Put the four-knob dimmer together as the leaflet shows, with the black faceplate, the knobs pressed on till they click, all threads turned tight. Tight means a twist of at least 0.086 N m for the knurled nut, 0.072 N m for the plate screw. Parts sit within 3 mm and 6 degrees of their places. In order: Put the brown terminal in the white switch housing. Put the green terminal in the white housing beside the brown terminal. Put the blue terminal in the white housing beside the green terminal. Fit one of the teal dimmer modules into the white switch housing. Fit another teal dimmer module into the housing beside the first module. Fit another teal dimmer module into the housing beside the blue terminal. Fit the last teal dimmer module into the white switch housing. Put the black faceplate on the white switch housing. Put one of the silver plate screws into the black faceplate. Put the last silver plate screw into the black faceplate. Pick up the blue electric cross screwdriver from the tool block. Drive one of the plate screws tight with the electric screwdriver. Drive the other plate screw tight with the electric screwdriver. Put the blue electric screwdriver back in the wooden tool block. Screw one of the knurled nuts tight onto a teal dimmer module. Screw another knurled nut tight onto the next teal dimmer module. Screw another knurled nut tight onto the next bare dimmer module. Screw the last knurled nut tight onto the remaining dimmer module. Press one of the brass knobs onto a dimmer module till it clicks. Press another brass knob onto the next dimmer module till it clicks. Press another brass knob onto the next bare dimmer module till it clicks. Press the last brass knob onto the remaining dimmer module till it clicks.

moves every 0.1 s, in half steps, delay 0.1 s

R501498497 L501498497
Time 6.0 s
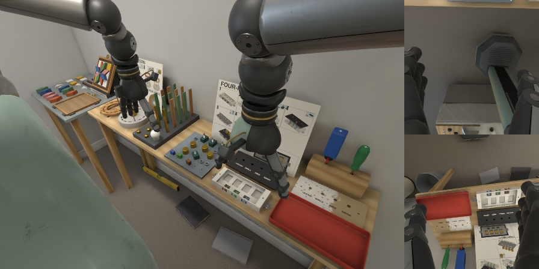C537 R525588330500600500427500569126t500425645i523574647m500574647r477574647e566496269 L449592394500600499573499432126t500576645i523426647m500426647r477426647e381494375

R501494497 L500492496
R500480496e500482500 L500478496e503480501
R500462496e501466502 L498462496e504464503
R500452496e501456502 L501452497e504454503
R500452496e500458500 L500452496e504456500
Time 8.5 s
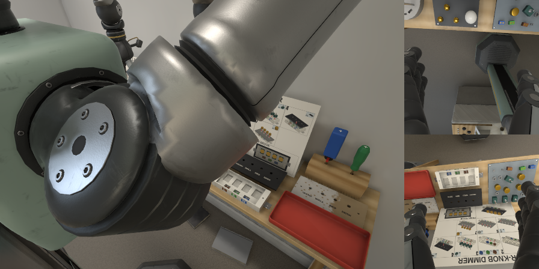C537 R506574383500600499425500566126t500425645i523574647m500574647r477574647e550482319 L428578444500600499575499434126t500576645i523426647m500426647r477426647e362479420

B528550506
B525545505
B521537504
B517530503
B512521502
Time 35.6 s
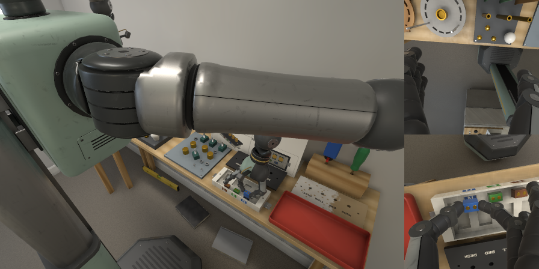C537 R535654366481598491429493570017t500481645i523579645m500516646r477577645e562542312 L407577480500600499577499436126t500576645i523426647m500426647r477426647e342481451

R499500498
R498504496503498501500
R498508496
R499510498503498501500
R499510498503498501500
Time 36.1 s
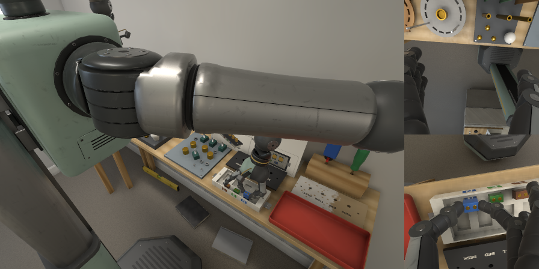C537 R535655366481598492428492569017t500481645i523579645m500516646r477577645e562542312 L407577480500600499577499436126t500576645i523426647m500426647r477426647e342481451

R499510498
R499508498
R499508498
R500508500
R500508500
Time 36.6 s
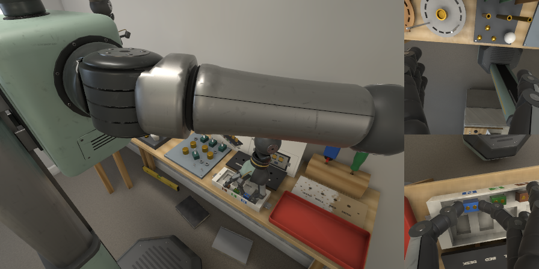C537 R535658365480598492428491569017t500481645i523579645m500516646r477577645e562543312 L407577480500600499577499436126t500576645i523426647m500426647r477426647e342481451

R499506498
R499498498
hold
hold
hold
hold
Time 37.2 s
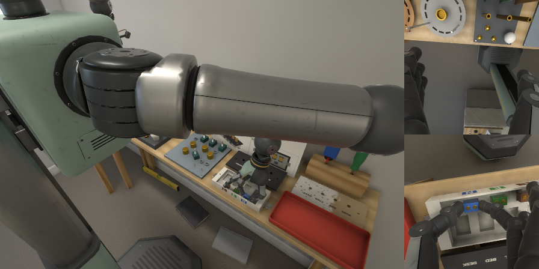C537 R535659366481598492428491569017t500481645i523579645m500516646r477577645e562544312 L407577480500600499577499436126t500576645i523426647m500426647r477426647e342481451

hold
Rt500507498m500490497
R497498499t500503499m500496499
Rt500499500m500501500
R499498498
Rt500499500
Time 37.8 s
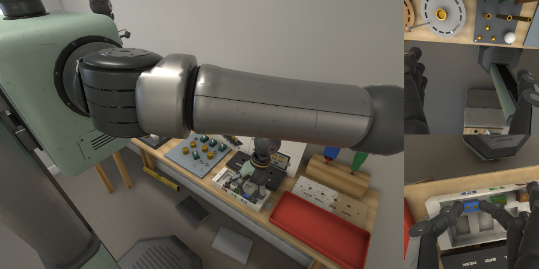C537 R535659366481598492428491569020t500480645i523579645m500518647r477577645e562544312 L407577480500600499577499436126t500576645i523426647m500426647r477426647e342481451

R499498498t500499500m500500499
Rt500497500i500502499m500503500r500502499
R497494499t500496500
R495478504500496500500t500497500i500503499m500503500r500503499
R492462515502488499500t500499500i500511494r500511495
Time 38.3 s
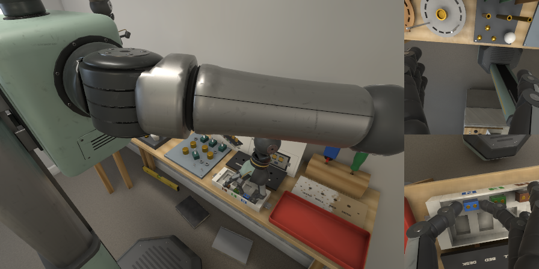C537 R534657366481598492428491568025t500477645i523581644m500520647r477579644e562544312 L407577480500600499577499436126t500576645i523426647m500426647r477426647e342481451

R479466545504478500500i500513492r500513493
R466480573504468500500i500511493r500514492
R463486586504464498500i500509493r500513491
R462488588505462497500i500508493r500511492e492496601
R460488585506462499500i500507494e486492602
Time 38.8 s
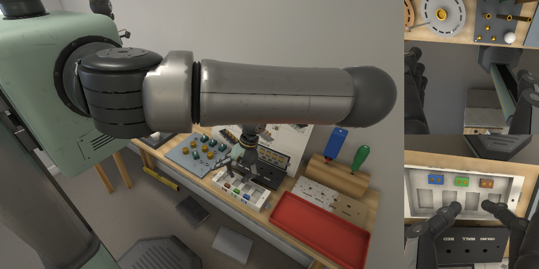C537 R527651383483598491412489547027t500476645i523595635m500521647r477598634e562542326 L407577480500600499577499436126t500576645i523426647m500426647r477426647e342481451

R458488586506462499500i500509492
R459488583506464499500i500508493r500502498
R459486583506464499500i500504496
R456486585506464499500
R455486583506464499500
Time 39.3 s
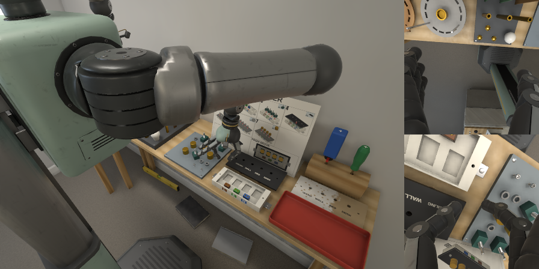C537 R516648407487599491402488512027t500477645i523601630m500521647r477602630e556541352 L407577480500600499577499436126t500576645i523426647m500426647r477426647e342481451

R458486584506462499500i500503497
R459488583508462498500e449488584
R460488585508464498500e442484580
R462488584506464499500
R462488588508462498500
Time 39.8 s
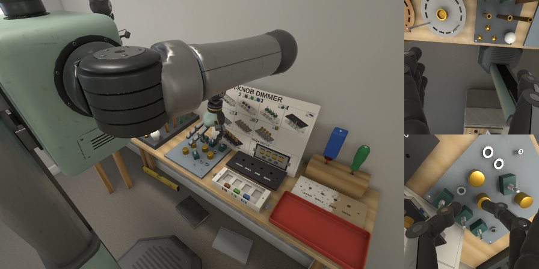C537 R505645428490599492403488480027t500477645i523600632m500521647r477602629e543538375 L407577480500600499577499436126t500576645i523426647m500426647r477426647e342481451

R464490583508464498500
R470488569506470499500
R478492548504478498500
R490494525
hold
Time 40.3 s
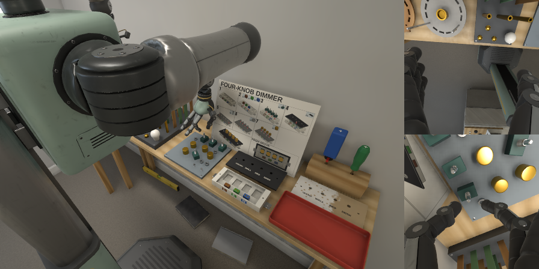C537 R496643449492600494413491451027t500477645i523600631m500521647r477602629e526536390 L407577480500600499577499436126t500576645i523426647m500426647r477426647e342481451

R501498497503500501500
hold
hold
R501516497
R500534500501500497500
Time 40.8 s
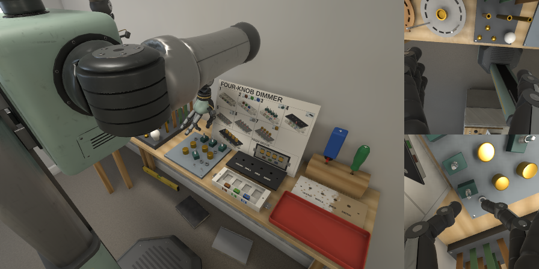C537 R496643450492600496414491450027t500477645i523600631m500521647r477602629e526536391 L407577480500600499577499436126t500576645i523426647m500426647r477426647e342481451

R500540500
R501532497
R502518495
hold
R501498497
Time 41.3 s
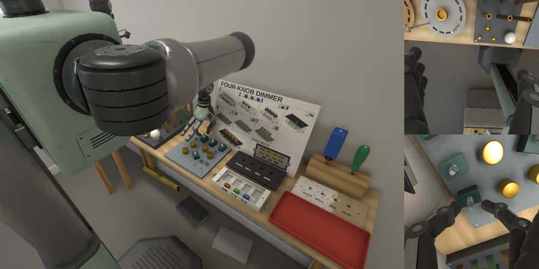C537 R496651450493600496414492450027t500477645i523600631m500521647r477602629e524542392 L407577480500600499577499436126t500576645i523426647m500426647r477426647e342481451

hold
Rt500502500i500503498m500498500
Rt500505500m500495500
hold
Rt500505500m500495500
Rt500505500m500495500
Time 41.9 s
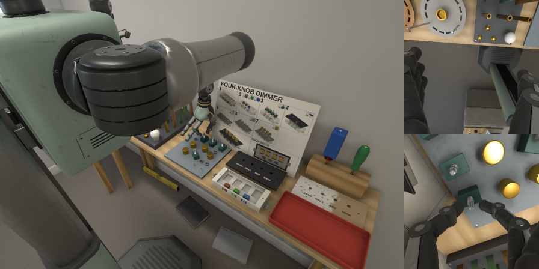C537 R496651450493600496414492450019t500480645i523602629m500517647r477602629e524542392 L407577480500600499577499436126t500576645i523426647m500426647r477426647e342481451

Rt500505500m500495500
Rt500505500m500495500
Rt500505500m500495500
Rt500505500m500495500
Rt500505500m500495500
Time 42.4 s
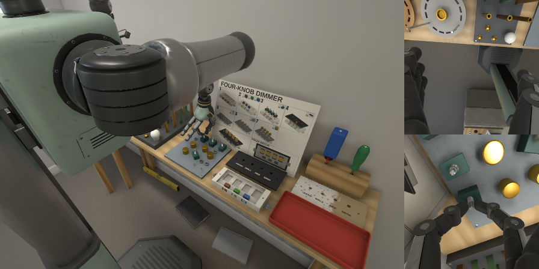C537 R496651450493600496414492450006t500487645i523603629m500511647r477602629e524542392 L407577480500600499577499436126t500576645i523426647m500426647r477426647e342481451

Rt500505500m500495500
Rt500502499i500499501m500496498
Rt500505497i500496504m500491495r500496503
Rt500508496i500494505m500486493r500494505
R501494497i500494505m500487494r500494505
R499474498i500494505r500494505
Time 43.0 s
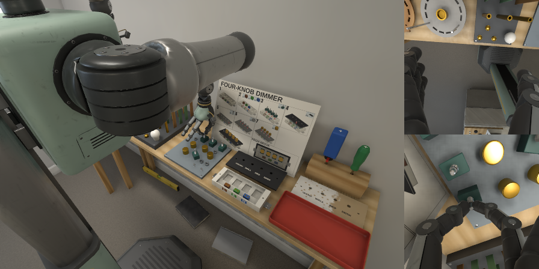C537 R496651450493600496414492450001t500489645i523598633m500508646r477598633e524542392 L407577480500600499577499436126t500576645i523426647m500426647r477426647e342481451

R501452493i500494505r500494505
R507434472500498500500i500493505r500493505
R516430449r500493504
R527450421500498500500r500494504e564458448 Le504500500
R534478402498496501500i500496502r500493504
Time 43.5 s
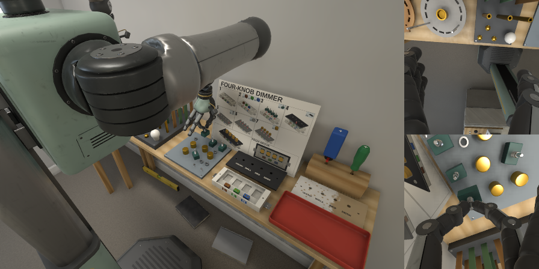C537 R498637444494600496414493449001t500489645i523590639m500508646r477589640e531533387 L407577480500600499577499436126t500576645i523426647m500426647r477426647e342481451

R539492394498496501500i500495503r500493504
R536496397499496503500i500495503r500496502
R538500392498496501500i500495503r500497502
R539500394498496501500r500497501
R543500394498496501500e544490415
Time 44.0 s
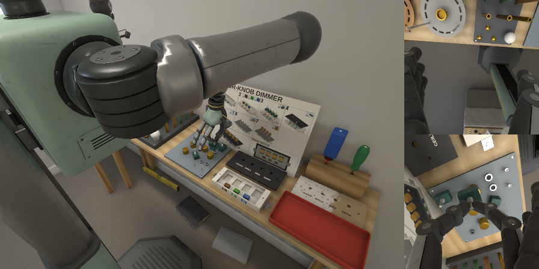C537 R509635415494600495416492446001t500489645i523584643m500508646r477582644e550529366 L407577480500600499577499436126t500576645i523426647m500426647r477426647e342481451

R545504397500496500500
R539522404500496500500r500498501
R531540415498496501500
R518550445
R508546479
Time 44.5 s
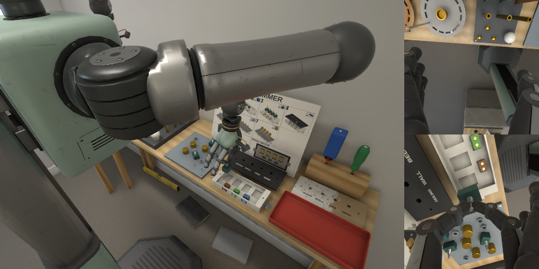C537 R519641390493600495418492443001t500489645i523582644m500508646r477578645e560530343 L407577480500600499577499436126t500576645i523426647m500426647r477426647e342481451

R502530495
hold
hold
hold
R501500497
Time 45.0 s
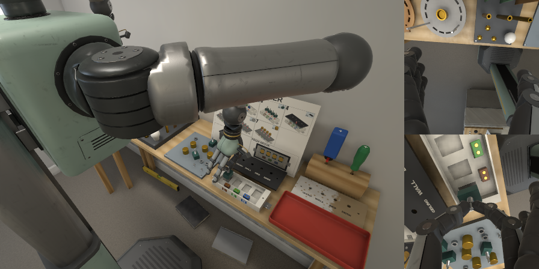C537 R520647389494600494418491443001t500489645i523582644m500508646r477578645e560534342 L407577480500600499577499436126t500576645i523426647m500426647r477426647e342481451

R499504498
R498508501
R498508501
R499508498
R498508496
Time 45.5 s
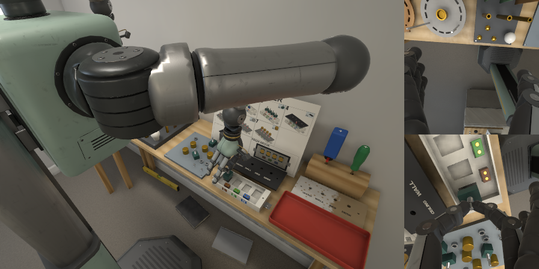C537 R520649390494600494418491443001t500489645i523582644m500508646r477578645e560535342 L407577480500600499577499436126t500576645i523426647m500426647r477426647e342481451

R499510498
R499510498
R501510497e497502508
R501508497
R499508498
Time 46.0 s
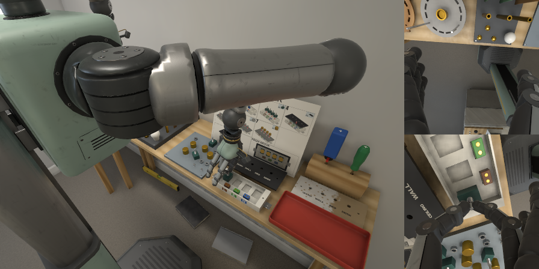C537 R520652390494600494418491443001t500489645i523582644m500508646r477578645e560537343 L407577480500600499577499436126t500576645i523426647m500426647r477426647e342481451

R499506498
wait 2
R501498497t500504498m500494497
Rt500501500m500499500
R499498498t500499500m500501500
Rt500499500
Rt500499500m500501500
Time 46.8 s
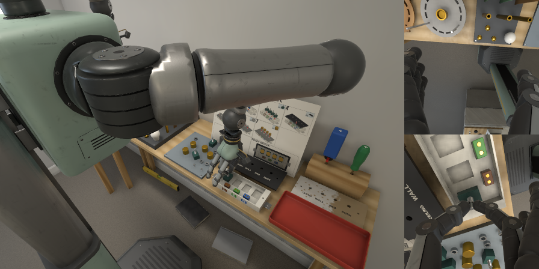C537 R520652390494600494418491443004t500488645i523582644m500510647r477578645e560537343 L407577480500600499577499436126t500576645i523426647m500426647r477426647e342481451

Rt500498500
Rt500495500i500501499m500505500r500502499
R499494498t500494500i500511493m500506500r500513493
R499474498500498500500t500496500i500515490r500514492
R496456506500496500500i500516489r500514492
R489464543500492500500i500511492r500513491
R479478583500488500500i500507494r500511492
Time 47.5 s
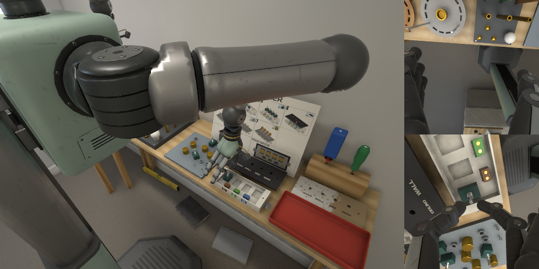C537 R520649390494600494419492442015t500483645i523593637m500515647r477589639e560534343 L407577480500600499577499436126t500576645i523426647m500426647r477426647e342481451

R473488599500486500500
R469492603502486499500r500504496e456496595
R468494601502486499500i500504496r500503497
R470494602502486499500i500504496r500504497
R475494598500486500500i500504496r500503498
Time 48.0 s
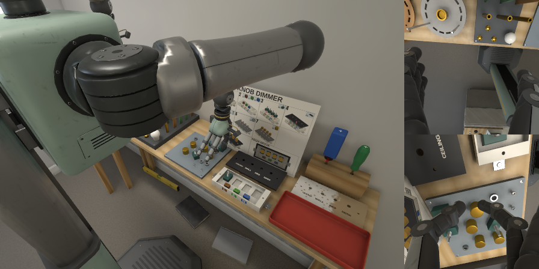C537 R512644417494600494427492432016t500483645i523599633m500516647r477599632e550533366 L407577480500600499577499436126t500576645i523426647m500426647r477426647e342481451

R476494600502486499500r500503497
R481494582502488499500
R485496558502492499500
R493496528502496499500i500504496r500503497
R500498504
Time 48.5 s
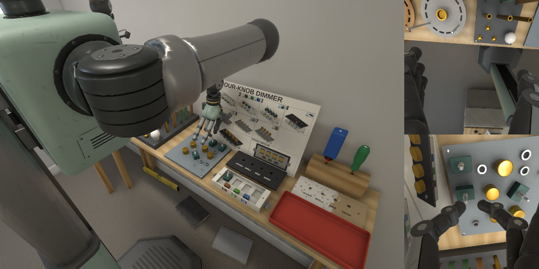C537 R506643441495600493435491424016t500483645i523598633m500516647r477600632e534534384 L407577480500600499577499436126t500576645i523426647m500426647r477426647e342481451

hold
hold
R502516499i500504496
R503532501
R502534499
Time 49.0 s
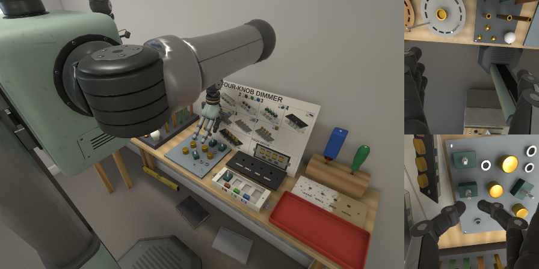C537 R506644442495600494436492424016t500483645i523598633m500516647r477600631e533535385 L407577480500600499577499436126t500576645i523426647m500426647r477426647e342481451

R501530497
R500518496i500504496
hold
hold
hold
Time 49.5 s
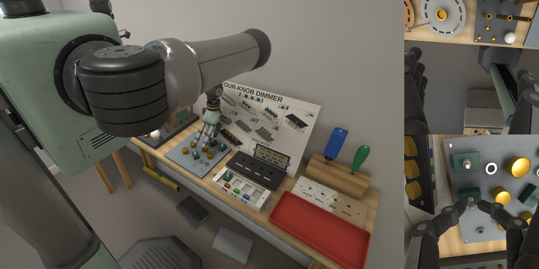C537 R506651442495600494436492424016t500483645i523598633m500516647r477600631e532539386 L407577480500600499577499436126t500576645i523426647m500426647r477426647e342481451

Rt500502500i500505495m500498500r500503498
Rt500505500m500494500
hold
Rt500505500m500494500
Rt500505500m500494500
R499498498t500505500m500494500
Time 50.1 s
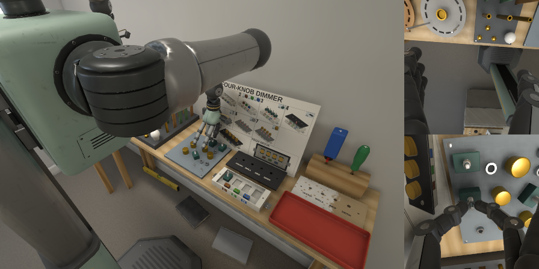C537 R506651442495600494436492424008t500486645i523598633m500511647r477602629e532539386 L407577480500600499577499436126t500576645i523426647m500426647r477426647e342481451

R499494498t500501500m500498499
R499476498t500504498i500504497m500493496r500498501
R501454493t500507497i500501499m500488494r500494505
R506436475t500509495i500497503m500486493r500494505e525452484
R513430452t500508496i500493505m500487494r500494505
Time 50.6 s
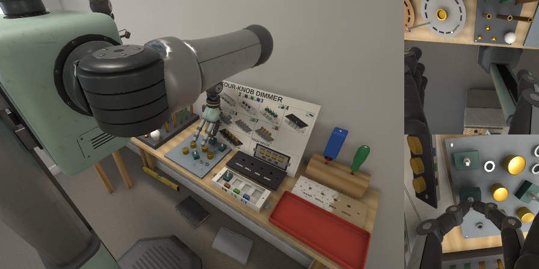C537 R506646442495600494436492424002t500489645i523600632m500508647r477600631e533536385 L407577480500600499577499436126t500576645i523426647m500426647r477426647e342481451

R525448426t500509496i500494505m500487494r500494505
R533474405i500493505r500493505
R536492397i500493504r500493504
R537496399r500493504
R538498396i500495503r500493504
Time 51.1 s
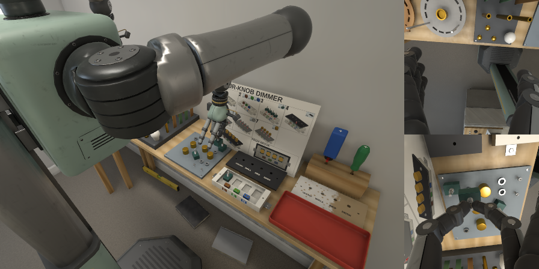C537 R512635425496600494436493424000t500490645i523592638m500508646r477592637e548527368 L407577480500600499577499436126t500576645i523426647m500426647r477426647e342481451

R538500396498500501500i500493504r500493504e543488413
R537502399i500493504r500493504
R533506401r500493503
R531522406
R526540419
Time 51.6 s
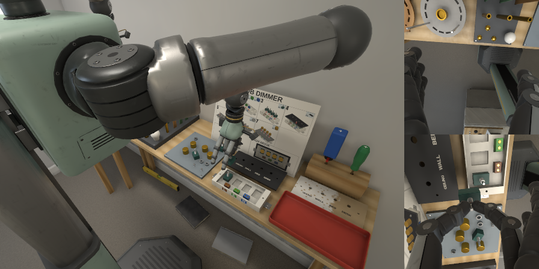C537 R524636394495600494436492424000t500490645i523581644m500508646r477581644e560525343 L407577480500600499577499436126t500576645i523426647m500426647r477426647e342481451

R517548450i500498501r500499501
R507546481
R500530496
hold
hold
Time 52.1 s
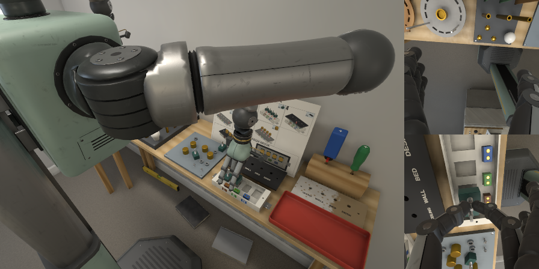C537 R528647383495600493436492424000t500490645i523579645m500508646r477578645e562532334 L407577480500600499577499436126t500576645i523426647m500426647r477426647e342481451

hold
hold
hold
hold
R498500501
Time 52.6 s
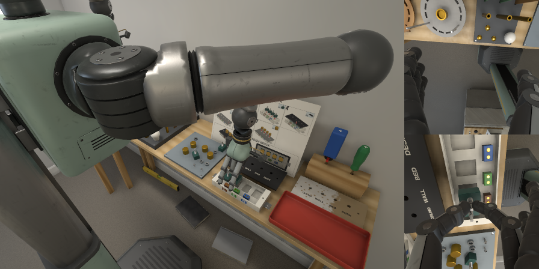C537 R528647383495600493436492424000t500490645i523579645m500508646r477578645e562532335 L407577480500600499577499436126t500576645i523426647m500426647r477426647e342481451

hold
R499498498
hold
hold
R501500497
R503504496
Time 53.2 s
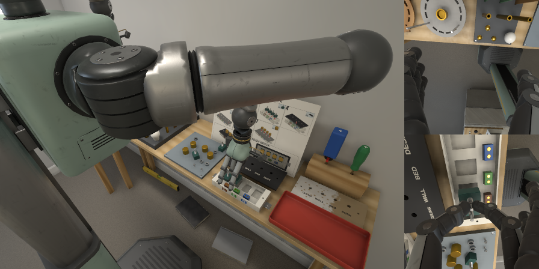C537 R528647383495600493436492424000t500490645i523579645m500508646r477578645e562532335 L407577480500600499577499436126t500576645i523426647m500426647r477426647e342481451

R502508495
R501510497500502500500
R499510498
R499508498
R499508498
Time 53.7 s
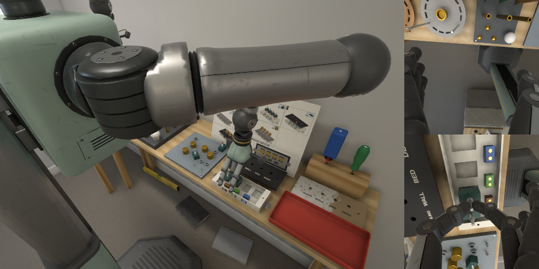C537 R528649383495600493435492424000t500490645i523579645m500508646r477578645e562533335 L407577480500600499577499436126t500576645i523426647m500426647r477426647e342481451

R499510498
R499510498
R501508497
R501506497
hold
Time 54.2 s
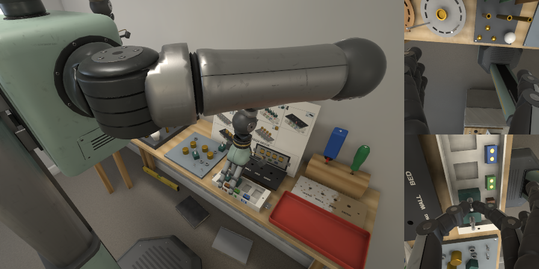C537 R528652383495600493435492424000t500490645i523579645m500508646r477578645e562535336 L407577480500600499577499436126t500576645i523426647m500426647r477426647e342481451

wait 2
Rt500504498m500493497
R499498498t500501500m500499500
Rt500499500m500501500
Rt500499500
R499498498m500501500
Rt500499500
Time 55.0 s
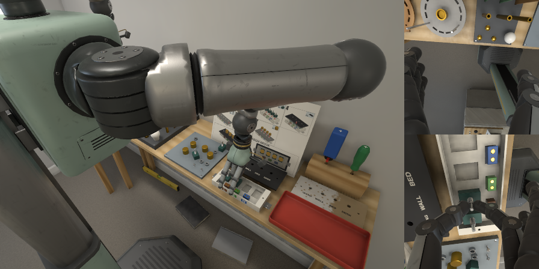C537 R528652383495600493435492424004t500488645i523579645m500509647r477578645e562535336 L407577480500600499577499436126t500576645i523426647m500426647r477426647e342481451

Rt500495499i500502499m500505499r500502499
R499494498t500493500i500512493m500506500r500513493
R499476498t500494500i500517490r500516491
R498458505t500498500i500517489m500503500r500516490
R491462542i500512491r500513491
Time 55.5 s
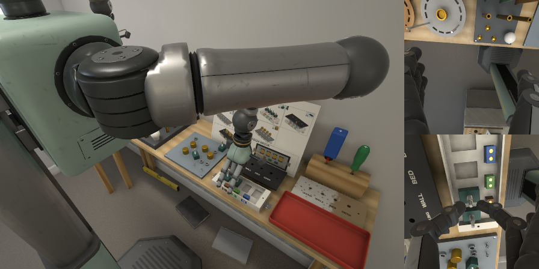C537 R528650383495600493435492424014t500483645i523588640m500515647r477587640e562534335 L407577480500600499577499436126t500576645i523426647m500426647r477426647e342481451

R484476578i500507494r500510492
R480488598500498500500i500505495
R478492605
R478494603i500502498r500504496
R475494598i500502499r500504496
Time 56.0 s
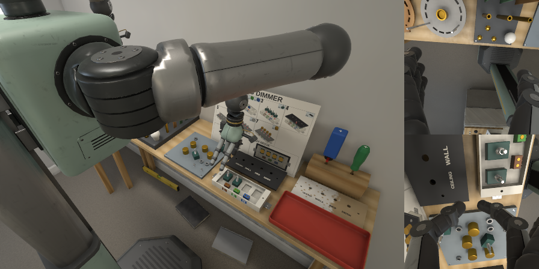C537 R524644404495600493436492424016t500482645i523601630m500516646r477599633e557532352 L407577480500600499577499436126t500576645i523426647m500426647r477426647e342481451

R472494597
R475494593
R482496575
R488496554
R496496529r500504496
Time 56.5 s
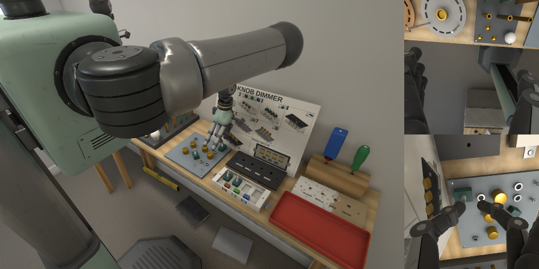C537 R517643429495600493436491424016t500482645i523603629m500516646r477598633e545534373 L407577480500600499577499436126t500576645i523426647m500426647r477426647e342481451

R500498504
hold
hold
Rr500504496
hold
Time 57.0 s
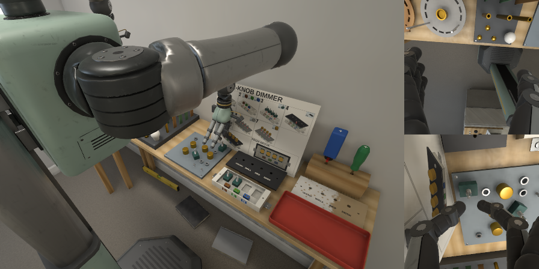C537 R517643433495600494436492424016t500482645i523603629m500516646r477598633e543535376 L407577480500600499577499436126t500576645i523426647m500426647r477426647e342481451

R499508498e494502507
R502524499500498500500e490510511
R504532498r500506494
R501534497
R501524497500500500500r500504496
